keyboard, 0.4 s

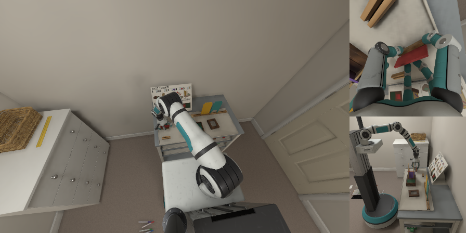R -93 999 589, 21 98 4, -16 0 99, 31, tips 0 -30 146, 57 -18 147, 12 17 147, -12 16 147, -57 -18 147. Base. Camera 1050, 0 82 58, 100 0 0

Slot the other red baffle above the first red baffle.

> x17 thumb 0 12 2 middle -4 -7 0 ring 5 -7 0
